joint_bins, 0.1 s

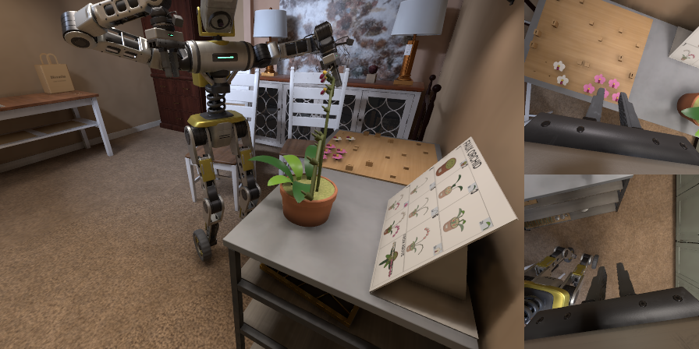R joints 149 73 -114 130 -63 100 26, 303 -279 1165, 14 0 -99, 49 -87 7, 19. L joints 124 72 -109 117 -100 93 76, 429 371 1106, 32 26 -91, 57 -82 -4, 26. Torso joints 448. Base. Camera 1186 -489 1244, -75 47 -46, 53 85 0

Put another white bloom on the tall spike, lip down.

128 128 128 128 128 128 128 45 124 140 127 124 127 124 112 60 128 128 128 128
